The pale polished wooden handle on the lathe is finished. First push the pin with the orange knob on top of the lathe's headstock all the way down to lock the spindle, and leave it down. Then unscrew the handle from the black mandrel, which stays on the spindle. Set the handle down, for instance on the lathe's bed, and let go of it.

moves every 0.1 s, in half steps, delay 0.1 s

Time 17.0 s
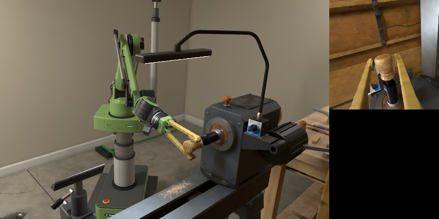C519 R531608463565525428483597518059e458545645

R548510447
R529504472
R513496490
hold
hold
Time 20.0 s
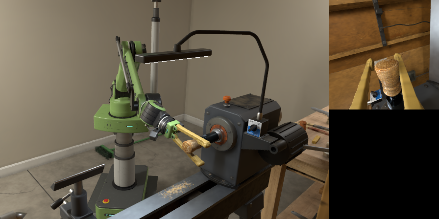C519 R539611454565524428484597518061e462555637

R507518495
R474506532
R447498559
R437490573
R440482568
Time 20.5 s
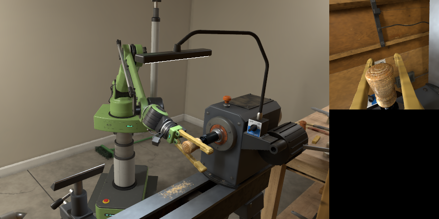C519 R537614455564526428483597519060e462554638

R465466539
R491460507
R528480468
R551504445
R564518431
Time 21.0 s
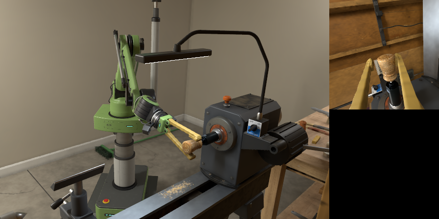C519 R530607462565525428483597518062e458547643

R557524438
R536522463
R509518495
R474506532
R449498559
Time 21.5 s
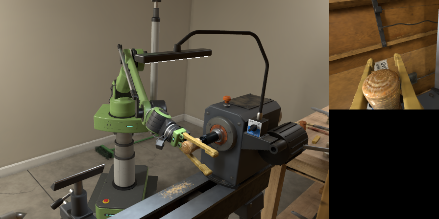C519 R543614449565523428485597518059e464561633

R437490573
R440482568
R465466539
R493462507
R532482466
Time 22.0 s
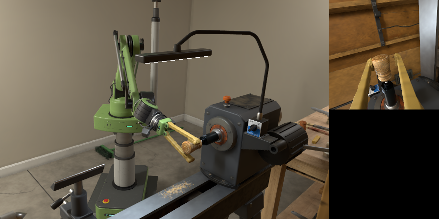C519 R530611463565525428483597519060e457545644

R553506443
R549510445
R528504470
R513496488
hold
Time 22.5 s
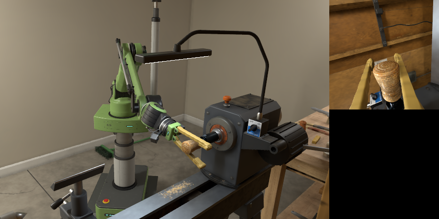C519 R538611453565523428485597518061e462555637

hold
hold
R515516488514500512500
R521538479525500523500
R511550491532500528500
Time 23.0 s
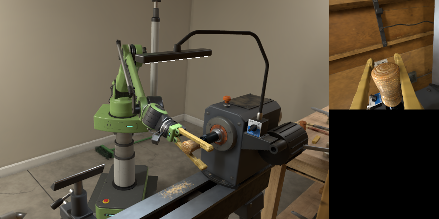C519 R540612451565526428483597520060e463558635

R490544513532500530500
R466524537530500528500
R454506552530500526500
R447488559527502525500
R451476555525502525500
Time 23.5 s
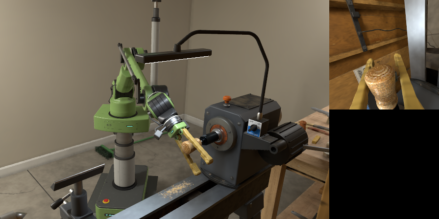C519 R536621456554561441459579545060e464559634

R456464550527500523500
R463456541525500521490
R479462523514500512500
R498476502502500504460
R505490495500500500460
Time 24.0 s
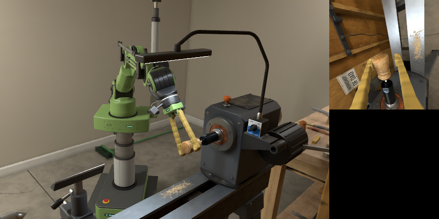C519 R527612466539582457445558561055e464559635

R502494500500502498460
R500496502498502498490
R500496502498500498490
R502496500489500489490
R502494500477500481500
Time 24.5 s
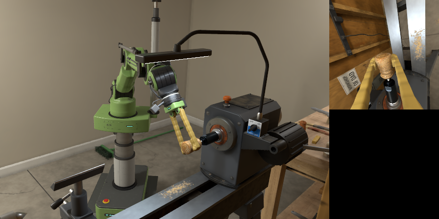C519 R527611465539582457445558561040e465560634

R502494498473500477500
R502494498473498475500
R502494498471498476500
R500494498471500476500
R499494496471500476500
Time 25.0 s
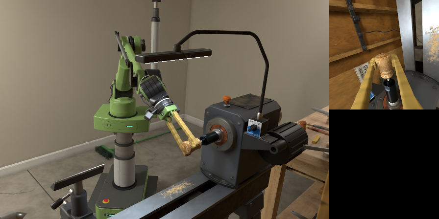C519 R528610464554559440461581544040e459546644

R499494496471498478500
R499494496471498478500
R499494496471500476500
R498492496471500476500
R498492496471500476500
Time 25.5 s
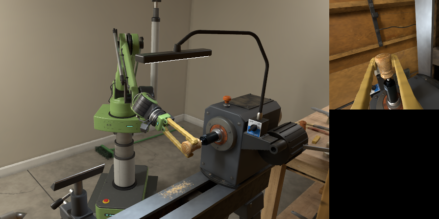C519 R528609464564528429482596521040e457544646

R498492496469500476500
R498494496469500476500
R498494496471500476500
R498492500471500476500
R498492502471500476500
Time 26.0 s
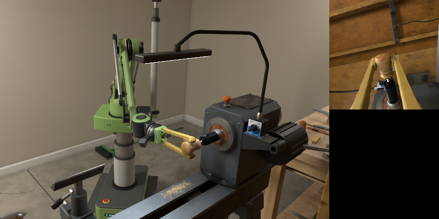C519 R528608463567492426505600494040e457551639

R500492502470500474500
R500492500473500475500
R498494502477500479500
R498494502484500488500
hold
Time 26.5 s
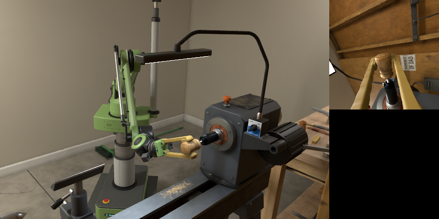C519 R527606463561460432527592471040e460564630

hold
R481502496507498495500
R462510489517498488500
R457516493522496481500
R466520504525496477500
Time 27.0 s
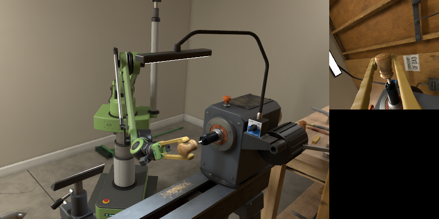C519 R523607462559458431533591474040e459565629

R473520510529496476500
R477520513529496476500
R482522514529496476500
R483524512529494476500
R487526512527494474500
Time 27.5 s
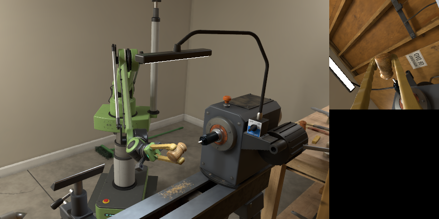C519 R515614464554465423553585499040e457561632

R487526512527496474500
R491526511529496476500
R493526509529494476500
R495528507529494476500
R497530506527496476500
